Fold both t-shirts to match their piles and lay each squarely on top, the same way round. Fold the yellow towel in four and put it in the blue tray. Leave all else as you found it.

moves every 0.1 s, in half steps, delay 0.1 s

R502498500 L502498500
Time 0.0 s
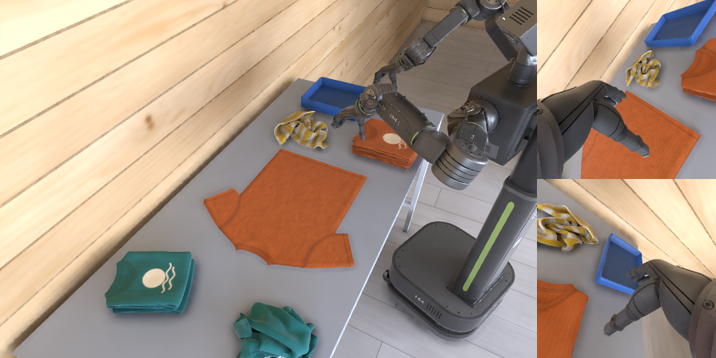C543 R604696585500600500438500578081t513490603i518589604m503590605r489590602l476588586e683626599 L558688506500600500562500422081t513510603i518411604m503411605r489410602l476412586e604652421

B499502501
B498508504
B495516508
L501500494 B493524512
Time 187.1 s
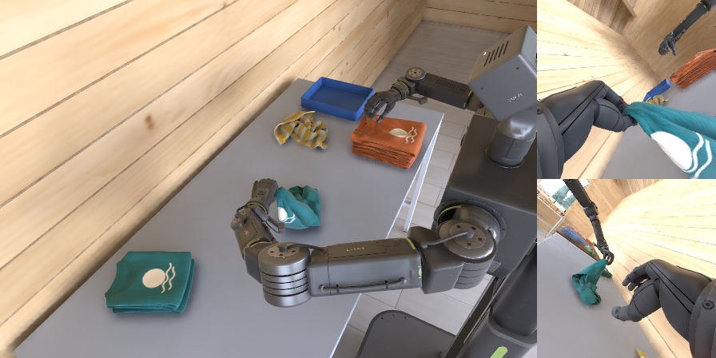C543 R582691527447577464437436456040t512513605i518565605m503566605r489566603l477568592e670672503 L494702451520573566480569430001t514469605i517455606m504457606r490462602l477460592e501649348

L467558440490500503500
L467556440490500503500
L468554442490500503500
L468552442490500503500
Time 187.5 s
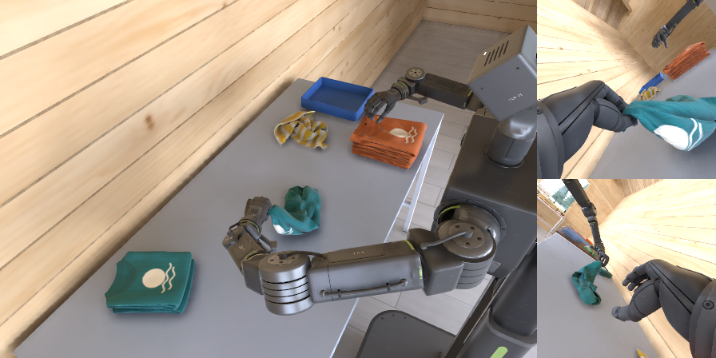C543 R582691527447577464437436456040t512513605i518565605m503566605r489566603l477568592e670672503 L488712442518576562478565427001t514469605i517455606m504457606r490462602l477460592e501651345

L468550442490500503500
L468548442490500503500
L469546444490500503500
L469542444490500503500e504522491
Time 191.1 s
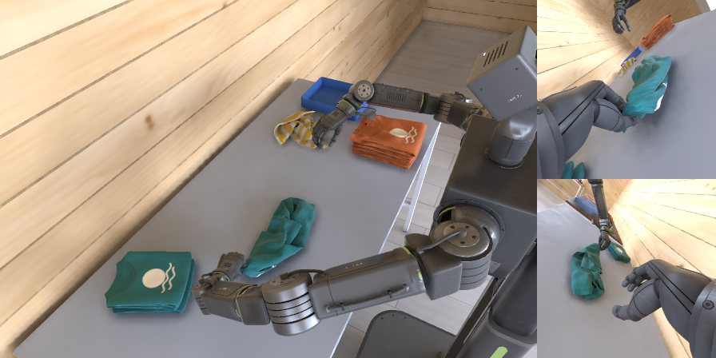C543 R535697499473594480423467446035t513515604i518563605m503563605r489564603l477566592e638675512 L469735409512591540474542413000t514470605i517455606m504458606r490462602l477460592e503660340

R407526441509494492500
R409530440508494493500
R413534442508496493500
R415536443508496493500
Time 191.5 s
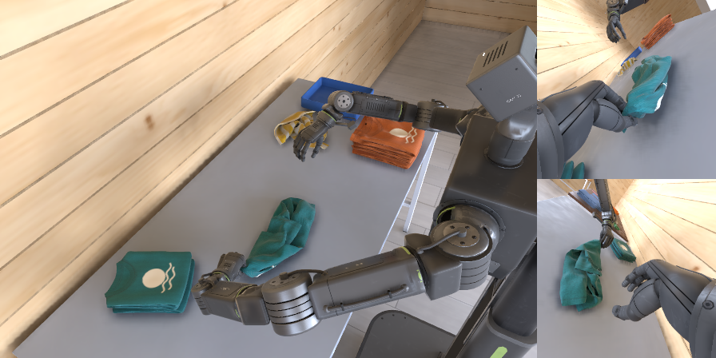C543 R520702490478596483423473442035t513515604i518563605m503563605r489564603l477566592e621680510 L469735409512591540474542413000t514470605i517455606m504458606r490462602l477460592e503660340

R419538446508496493500e408506466
R423540448508496493500
R428540452506496494500
R434538455506496494500
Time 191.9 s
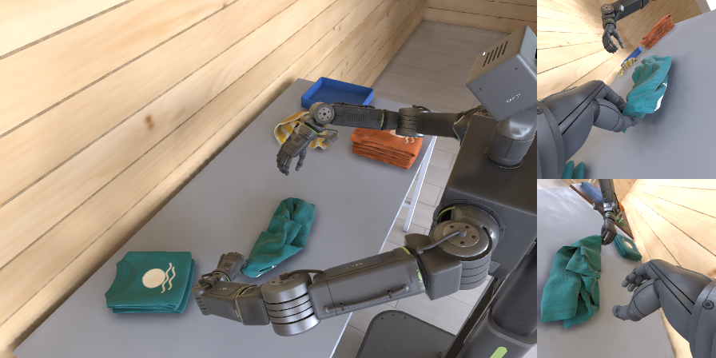C543 R507708482483598486423478440035t513515604i518563605m503563605r489564603l477566592e606681505 L469735409512591540474542413000t514470605i517455606m504458606r490462602l477460592e503660340

R438536458506496494500
R451530464
R467518475
hold
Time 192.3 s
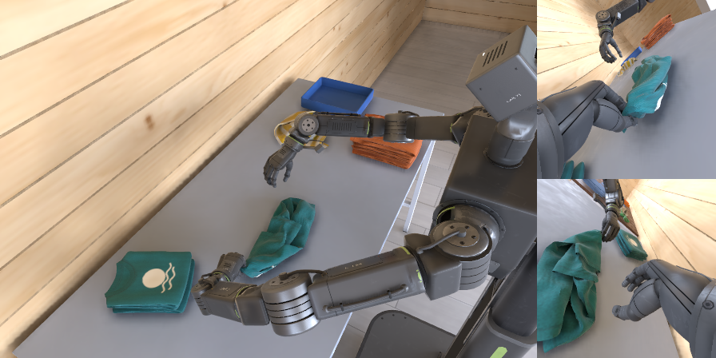C543 R497714476487598488424483437035t513515604i518563605m503563605r489564603l477566592e594682498 L469735409512591540474542413000t514470605i517455606m504458606r490462602l477460592e503660340

hold
R502500499
hold
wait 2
R503498501
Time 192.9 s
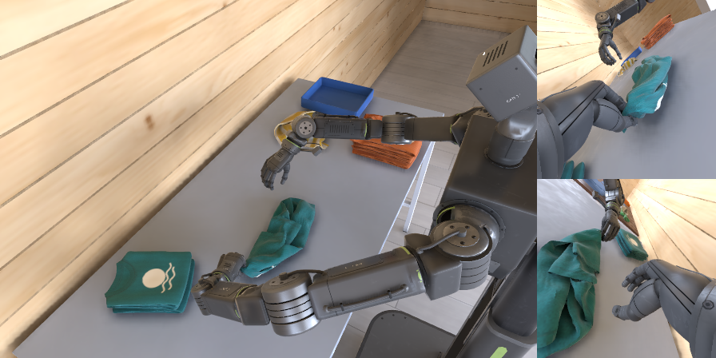C543 R496715475487598489424483437035t513515604i518563605m503563605r489564603l477566592e592682497 L469735409512591540474542413000t514470605i517455606m504458606r490462602l477460592e503660340

R504498502
hold
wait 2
R501500486502506499500
R499500470502514499500
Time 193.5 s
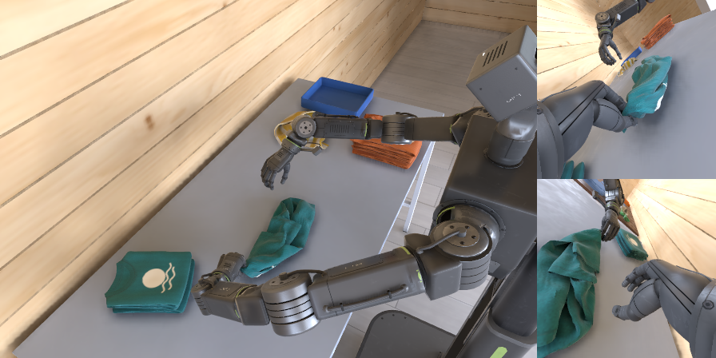C543 R496715475487598489424483437035t513515604i518563605m503563605r489564603l477566592e592682497 L469735409512591540474542413000t514470605i517455606m504458606r490462602l477460592e503660340

R498500457501522497500
R498500450501526497500
R498500445502528496500
R499502443502530496500
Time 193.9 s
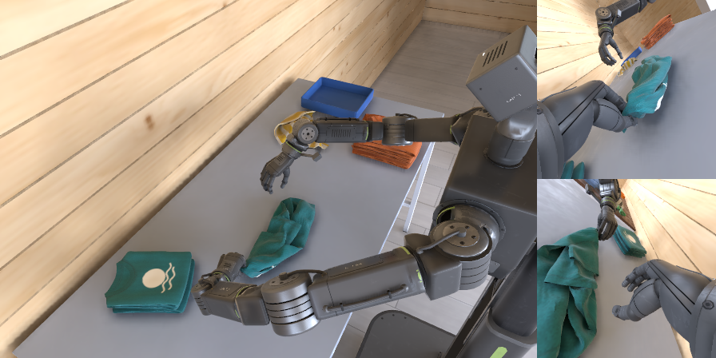C543 R496715470487599491418484445035t513515604i518563605m503563605r489564603l477566592e593683496 L469735409512591540474542413000t514470605i517455606m504458606r490462602l477460592e503660340

R498504441501532495500 L503498501
R499504440501534495500
R501504439501536495500
R504506440502536496500
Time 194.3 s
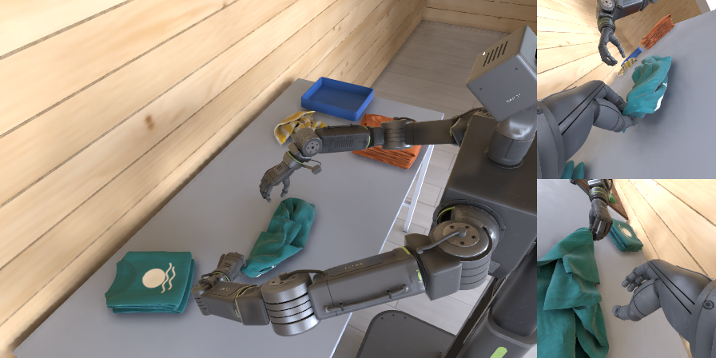C543 R495716461489599494409488460035t513515604i518563605m503563605r489564603l477566592e591685494 L469735409512591540474542413000t514470605i517455606m504458606r490462602l477460592e503660340

R507506440502538496500
R508508442502538496500e481518467
R512510442502540496500
R514512441502540499500
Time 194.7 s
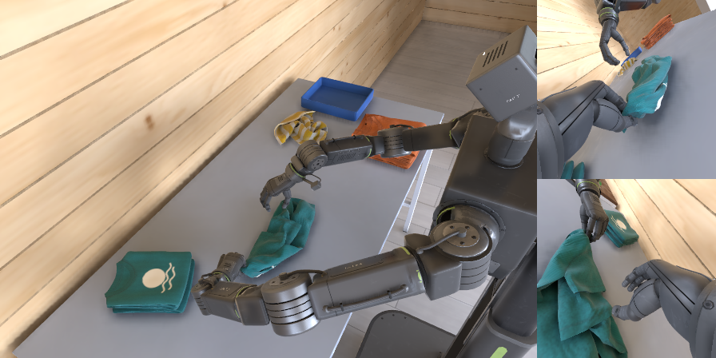C543 R495717451491600498403491480035t513515604i518563605m503563605r489564603l477566592e589689489 L469735409512591540474542413000t514470605i517455606m504458606r490462602l477460592e503660340

R517514441500540500500
R518518440500540500500e485522458
R518522448500540500500e481512465
R516524456500540500500e479500473
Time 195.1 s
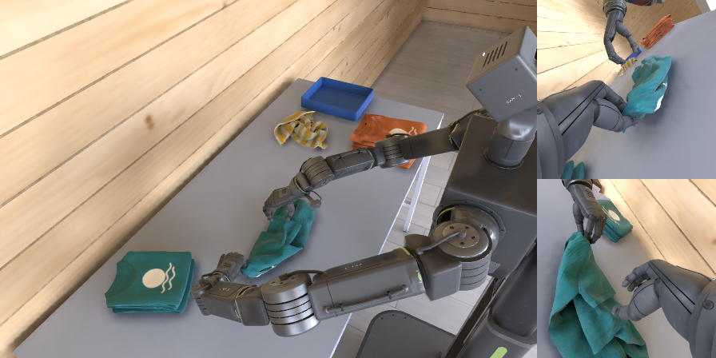C543 R497720442492600500400492502035t513515604i518563605m503563605r489564603l477566592e587693482 L469735409512591540474542413000t514470605i517455606m504458606r490462602l477460592e503660340

R513526467500536500500e478494478
R508528479500532500500e479490484
R505534488500526500500e482490490
R503540494500520500500e488496488
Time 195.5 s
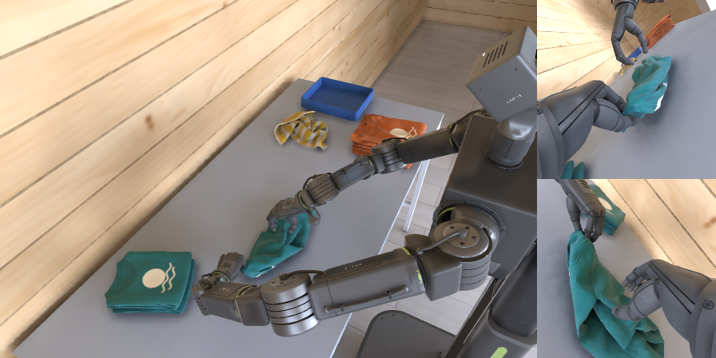C543 R499724435492600502403492523035t513515604i518563605m503563605r489564603l477566592e584693478 L469735409512591540474542413000t514470605i517455606m504458606r490462602l477460592e503660340

R503544498500516500500e495506487
R502542499501514502500e500512484
R503530501
hold
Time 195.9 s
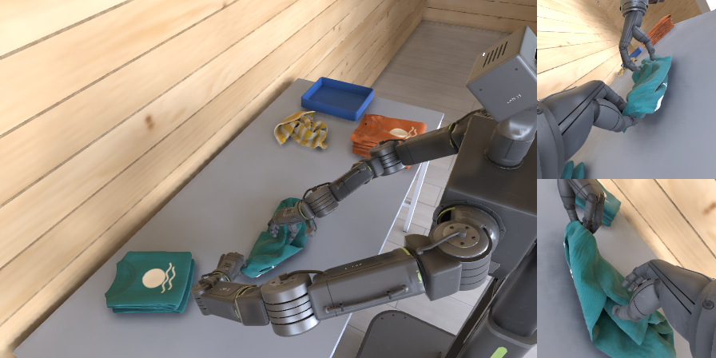C543 R499731435492600503406492533035t513515604i518563605m503563605r489564603l477566592e582693476 L469735409512591540474542413000t514470605i517455606m504458606r490462602l477460592e503660340

hold
hold
hold
R501500502t500503500i500497500m500498500r500496500l500497500
R500500500t500505500i500495500m500496500r500494500l500495500
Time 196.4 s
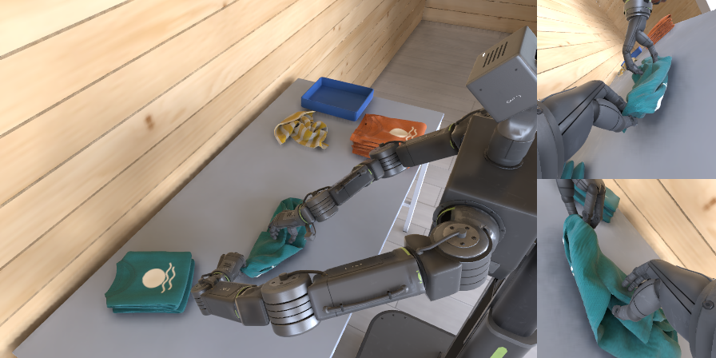C543 R499733435492600503407491535035t513515604i518563605m503563605r489564603l477566592e583694475 L469735409512591540474542413000t514470605i517455606m504458606r490462602l477460592e503660340

R498500501m500496500r500494500l500495500
R498500501t500504500i500495500m500496500r500494500l500495500
R497500502t500504500i500495500m500496500r500494500l500495500
Ri500495500m500496500r500494500l500495500
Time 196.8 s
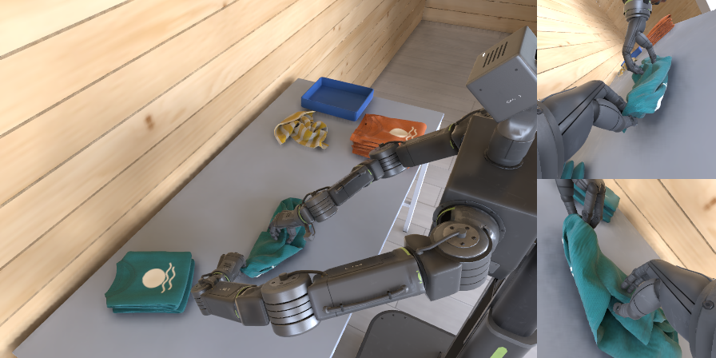C543 R499733435492600504407491535026t513520604i518558605m503559605r489557603l476560592e582694475 L469735409512591540474542413000t514470605i517455606m504458606r490462602l477460592e503660340

R497498502t500504500i500495500m500496500r500494499l500495500
Rt500504500i500495500m500496500r500494499l501495500
R497500502t500504500i500495500m500496500r500494500l501495500
Rt500504500i500495500m500496500r500495500l500495500
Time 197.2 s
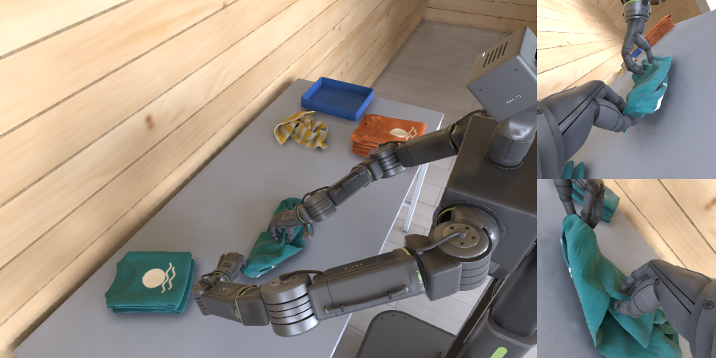C543 R498734435492600503407491535016t513524604i518552605m503554605r489549602l477554592e582693475 L469735409512591540474542413000t514470605i517455606m504458606r490462602l477460592e503660340

R498500504t500504500i500495500m500495500r500495500l500495500
R499500503t500505500i500494500m500495500r500494500l500495500
Rt500505500i500494500m500495500r500495500l500495500
Rt500505500i500494499m500495500r501495500l500495500
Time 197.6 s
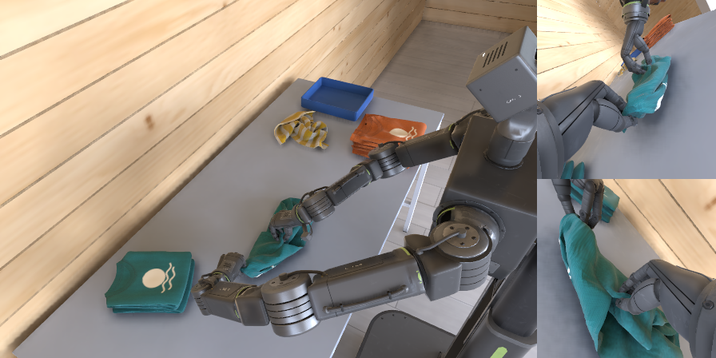C543 R497734435492600503407491535006t513529605i518546606m503548605r489543602l477548592e582693475 L469735409512591540474542413000t514470605i517455606m504458606r490462602l477460592e503660340

Rt500505500i500494498m500495500l500495500
Rt500507499m500495500l500495500
Rt500508499m500494499
Rt500505499i499499500m500497500
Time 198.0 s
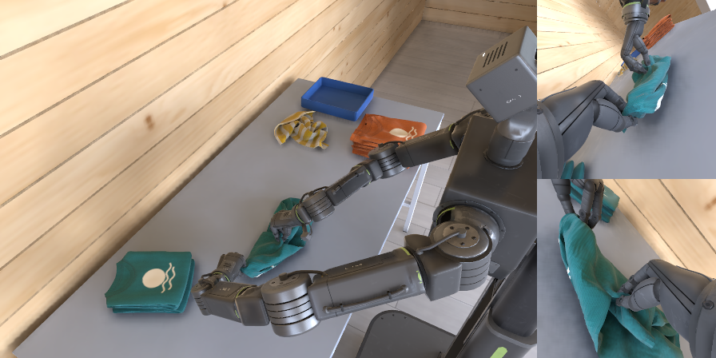C543 R497734435492600503407491535000t513530606i518542606m503544606r490538602l476542592e582693475 L469735409512591540474542413000t514470605i517455606m504458606r490462602l477460592e503660340

Rt502517494i498492497m501496498
Rt503529486i498485493m501492495
Rt505536480i498480490m501490494
hold
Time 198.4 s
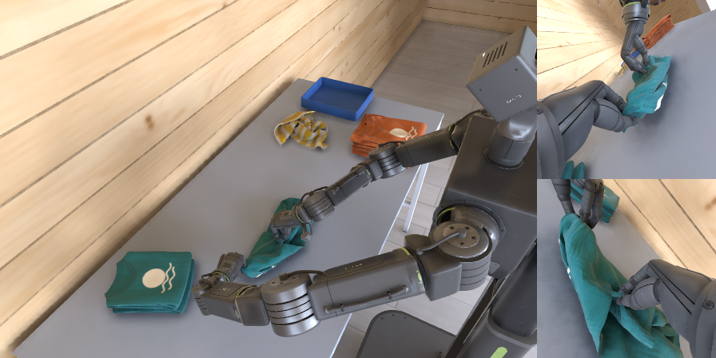C543 R497734435492600503407491535000t512533605i517543606m503542606r490538602l476540592e582693475 L469735409512591540474542413000t514470605i517455606m504458606r490462602l477460592e503660340

hold
R502486499
R503474498
R506462494
